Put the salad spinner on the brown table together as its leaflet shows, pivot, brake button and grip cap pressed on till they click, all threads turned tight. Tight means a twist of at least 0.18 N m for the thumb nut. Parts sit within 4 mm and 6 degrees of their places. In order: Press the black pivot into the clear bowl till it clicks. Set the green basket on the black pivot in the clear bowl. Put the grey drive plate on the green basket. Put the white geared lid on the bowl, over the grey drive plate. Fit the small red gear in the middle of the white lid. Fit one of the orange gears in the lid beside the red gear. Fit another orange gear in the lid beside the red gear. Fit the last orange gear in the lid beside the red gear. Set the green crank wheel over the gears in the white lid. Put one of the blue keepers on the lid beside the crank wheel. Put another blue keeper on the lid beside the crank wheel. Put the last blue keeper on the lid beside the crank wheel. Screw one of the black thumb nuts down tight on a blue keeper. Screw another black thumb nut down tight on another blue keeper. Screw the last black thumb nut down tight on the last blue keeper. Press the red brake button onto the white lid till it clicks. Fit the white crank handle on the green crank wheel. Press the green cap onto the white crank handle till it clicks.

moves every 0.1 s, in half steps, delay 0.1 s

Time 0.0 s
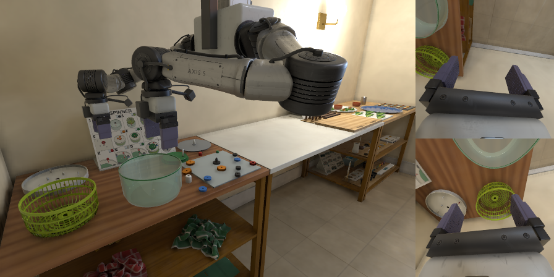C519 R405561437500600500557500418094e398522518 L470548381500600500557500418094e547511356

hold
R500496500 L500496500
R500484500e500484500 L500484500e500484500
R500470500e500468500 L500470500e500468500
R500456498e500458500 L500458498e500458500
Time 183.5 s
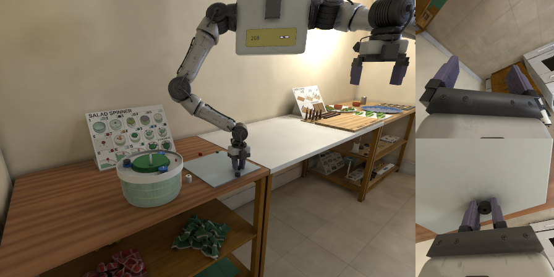C519 R534623492500600500593500536025e466530501 L619518414500600500599500483094e690482452

R470434477500494500500
R451430462500486500500
R437432447500482500500
R428438442502480501500
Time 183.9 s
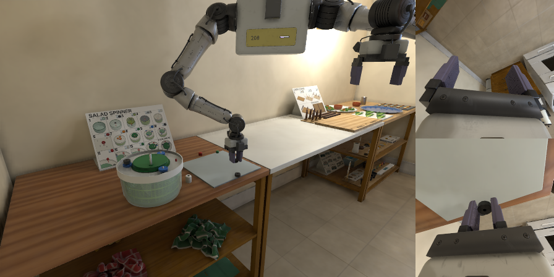C519 R527608487500600499590500543025e455520497 L619518414500600500599500483094e690481452

R425442439502480501500
R427444441500482500500e446428480
R426446442500482500500
R425448439500480500500
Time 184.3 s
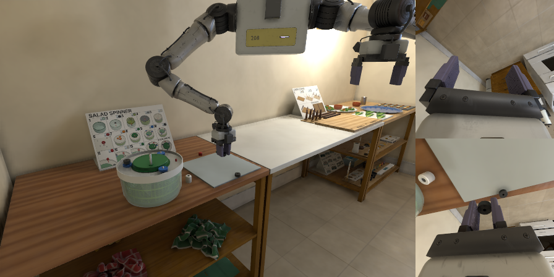C519 R509594472500600500582500557025e443504493 L619518414500600500599500483094e691482452

R422454437500480500500
R420462436500480500500
R418470435500478500500
R417476434499476502500
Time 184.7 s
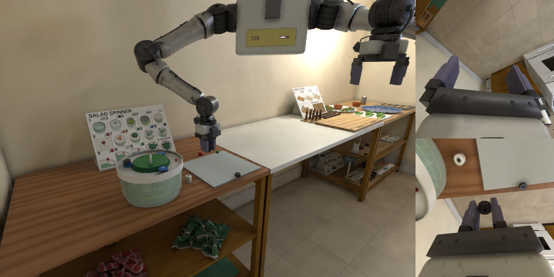C519 R494586460500600500574500567025e435491493 L619518414500600500599500483094e690482452

R415482433499478502500e486456493
R415488433500478500500
R415488430500478500500
R417490434500478500500
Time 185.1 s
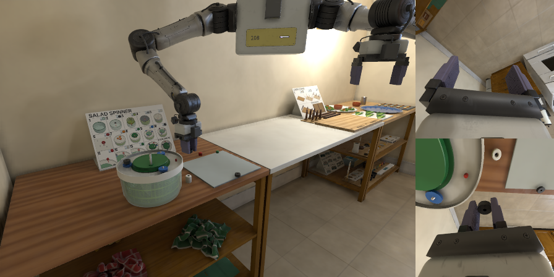C519 R476583446500600500561500579025e433484492 L619518414500600500599500483094e690481452

R427490443499480502500
R441492452499482502500
R459494465500488500500
R474496478500494500500
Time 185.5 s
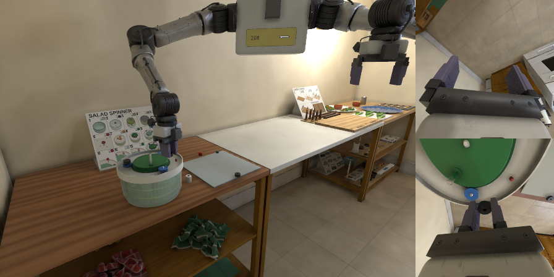C519 R461581434500600500550500587025e433482490 L619518414500600500599500483094e690481452

R488498492
hold
hold
R500502500500498500500
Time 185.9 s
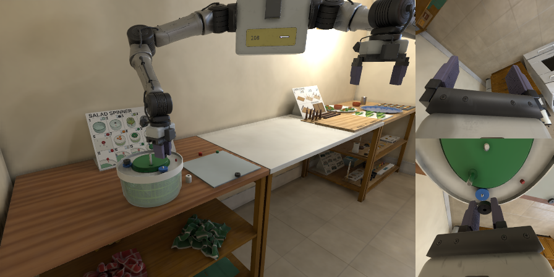C519 R459580432500600500549501587025e433482490 L619518414500600500599500483094e690481452

hold
hold
hold
R499512494
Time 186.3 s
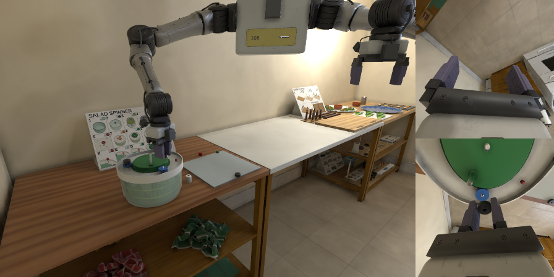C519 R458581432500600500548501588025e433482490 L619518414500600500599500483094e690481452

R495526489502500501500
R496532492
R499528497
R499524502
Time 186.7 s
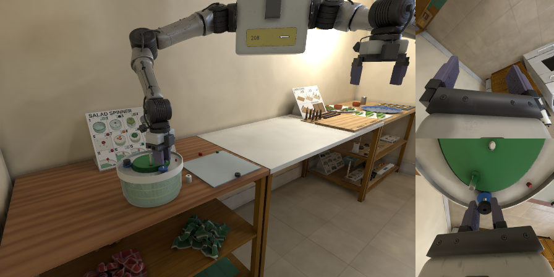C519 R458587431499600500548500588025e436486487 L619518414500600500599500483094e690481452

R500518500
hold
R501502498
hold
hold
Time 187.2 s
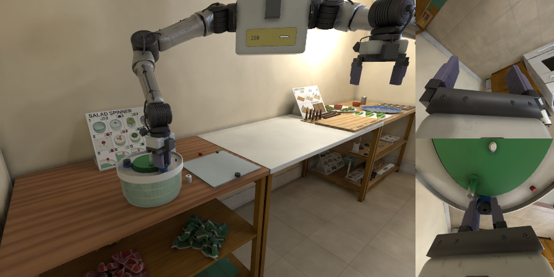C519 R458589431499600500548500588025e437487487 L619518414500600500599500483094e690481452

R500502500498542499500e499498497
R500502500498584499500
R500502500500600500500
R500502500500602500500
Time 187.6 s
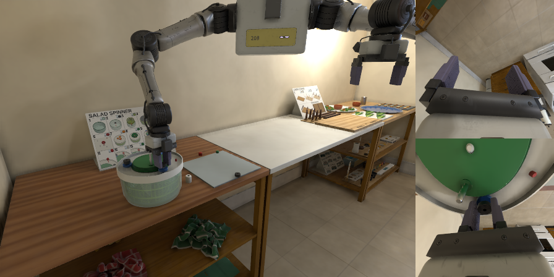C519 R458589431500600501583500555025e437488487 L619518414500600500599500483094e690482452

R500502500500604500500e501504503
R498502499499602502500
R498502499499602502500
R500502500499602502500
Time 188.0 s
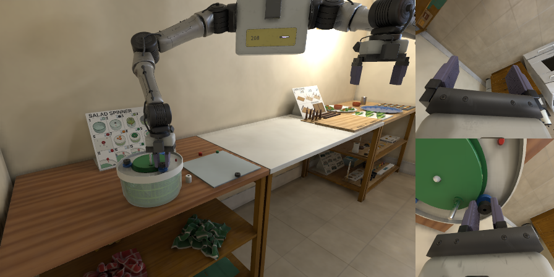C519 R458589431500600501596500473025e437489489 L619518414500600500599500483094e690481452

R500502500499602502500
R499502502499602502500e499506504
R499502502499602502500
R499502502499602502500
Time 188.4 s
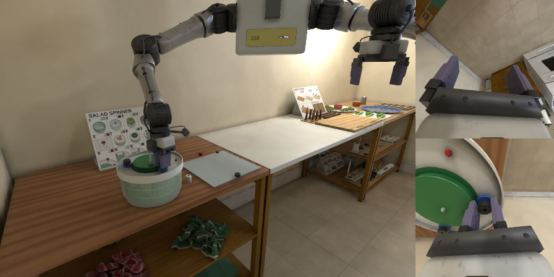C519 R458589431500600500552500414025e437491490 L619518414500600500599500483094e690482452

R499502502500602500500e501506506
R499502502500602500500
R499502502499602502500
R499502502499602502500
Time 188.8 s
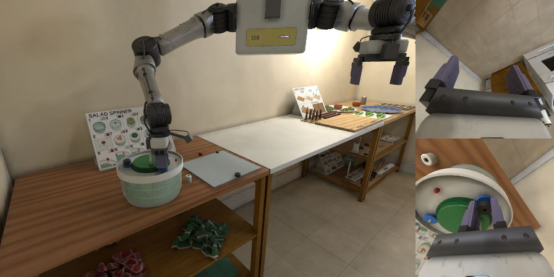C519 R458589431500600500478500402025e437493492 L619518414500600500599500483094e690481452

R499502502500602500500e499506504
R499502502500594500500
R499502502499558502500
R499502502500522500500
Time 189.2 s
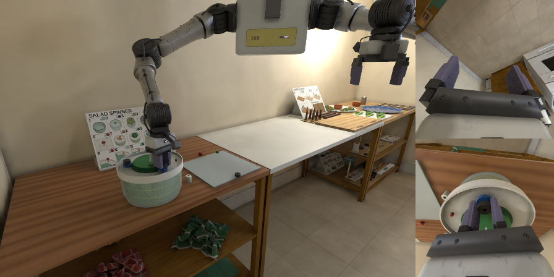C519 R458589431500600500432500427025e437494493 L619518414500600500599500483094e690481452

hold
hold
R499502502500498500510
R499502502500498500508
hold
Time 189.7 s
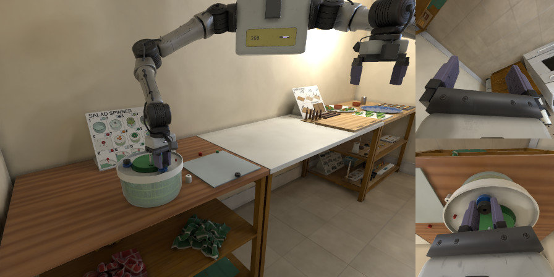C519 R458589431500600500430500428027e437494493 L619518414500600500599500483094e690481452

hold
R500500500500492500500
R500500500500456500500
R500498500500416500500
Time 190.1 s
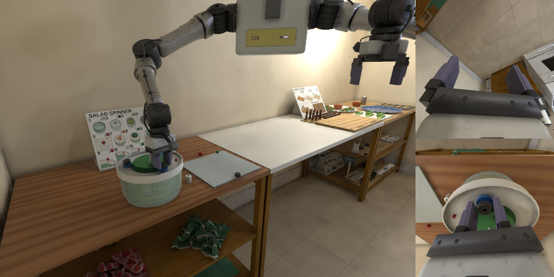C519 R458589431500600501435500424033e437494493 L619518414500600500599500483094e690481452

R501498498500396500500e500488490
R501500498500392500500
R501500498500392500500
R500500500500394500500e500490493
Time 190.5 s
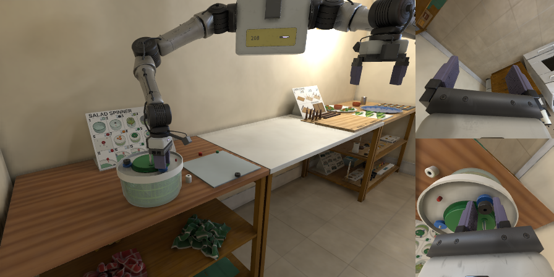C519 R458589431499600500516500401033e437492491 L619518414500600500599500483094e690481452

R500498500501394498500
R498500499501392498500
R500502500500392500500e500492493
R500500500500392500500
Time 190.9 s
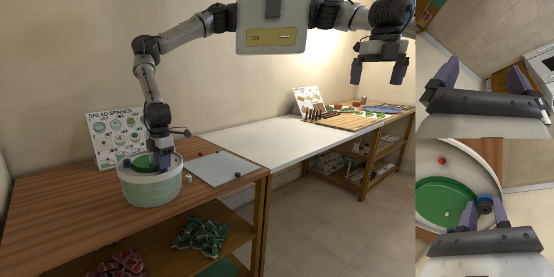C519 R458589431500600500576500435033e437490490 L619518414500600500599500483094e690481452

R501498498500392500500
R502500501500394500500e501490491
R502500501500394500500
R500498500502392501500
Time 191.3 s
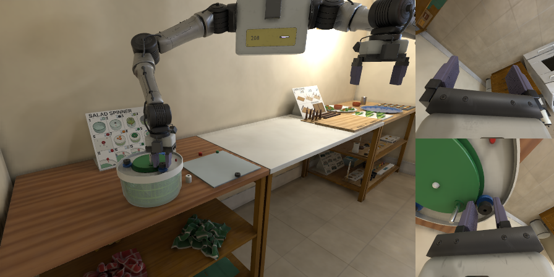C519 R458589431500600500598500519033e437488488 L619518414500600500599500483094e690481452

R500500500502392501500
R500500500500392500500e502490487
R500500500500392500500
R500500500501392498500
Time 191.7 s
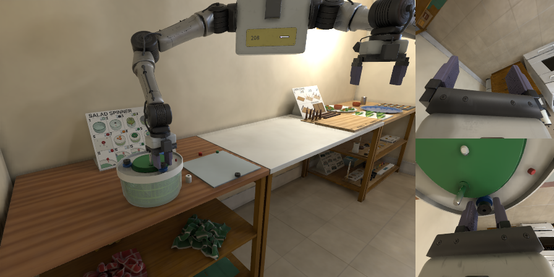C519 R458589431499600500562500579033e437486486 L619518414500600500599500483094e690482452

R500500500501394498500
R500500500500394500500
R500500500500392500500e502488489
R500500500500392500500
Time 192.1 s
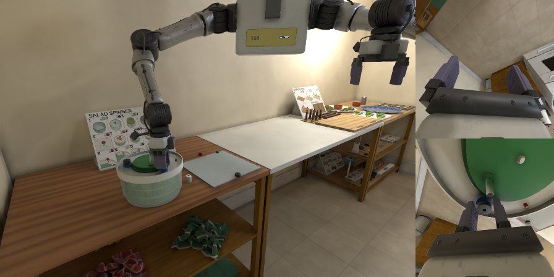C519 R458589431500600500476500597033e437485485 L619518414500600500599500483094e690481452

R498498499500392500500
R499500502502394501500
R500502500500392500500
R501500498500400500467e503492492
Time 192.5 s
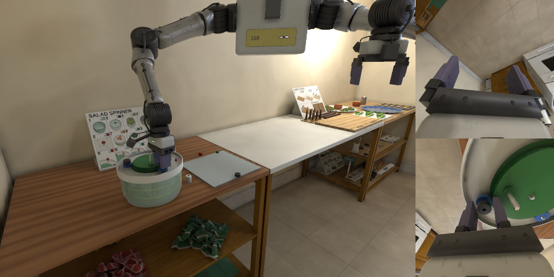C519 R458589431500600500413500550033e438485485 L619518414500600500599500483094e690481452

R499500502500438500500
hold
hold
R500500500500500500500
